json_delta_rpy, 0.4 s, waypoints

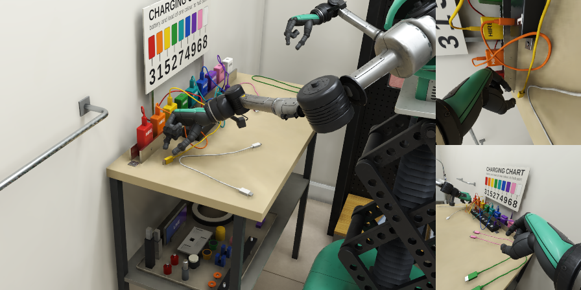R 461 -303 163, 6 62 -78, 79 45 42, 12, tips 15 28 124, 15 66 126, 7 43 74, -10 40 66, -21 39 60. L 595 345 42, 27 70 -66, -95 32 -4, 9, tips 15 -30 124, 15 -64 126, 6 -44 74, -10 -40 66, -21 -39 60. Base. Camera 20 1405 744, 33 -80 -50, -91 -40 4

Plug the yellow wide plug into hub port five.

{"right": {"position": {"x": 0.1, "y": -0.1, "z": 0.0}, "grip": 0.13, "thumb": {"thumb_x": -0.1, "thumb_y": 0.1, "thumb_z": 0.0}, "index": {"index_x": -0.1, "index_y": -0.2, "index_z": 0.0}, "middle": {"middle_x": 0.0, "middle_y": 0.1, "middle_z": 0.2}, "ring": {"ring_x": -0.1, "ring_y": 0.0, "ring_z": -0.1}, "little": {"little_x": 0.3, "little_y": -0.1, "little_z": 0.0}}, "left": {"position": {"x": 0.7, "y": 0.2, "z": -29.9}, "rotation": {"roll": 0.3, "pitch": -0.4, "yaw": 0.4}, "thumb": {"thumb_x": 0.1, "thumb_y": 0.2, "thumb_z": 0.0}, "index": {"index_x": 0.5, "index_y": 0.1, "index_z": -0.2}, "middle": {"middle_x": 0.0, "middle_y": 0.1, "middle_z": 0.0}, "ring": {"ring_x": -0.3, "ring_y": 0.0, "ring_z": -0.3}, "little": {"little_x": 0.9, "little_y": 0.0, "little_z": -0.3}}, "base": {"forward": 0.0, "left": -0.1, "turn_left": 0.0}}
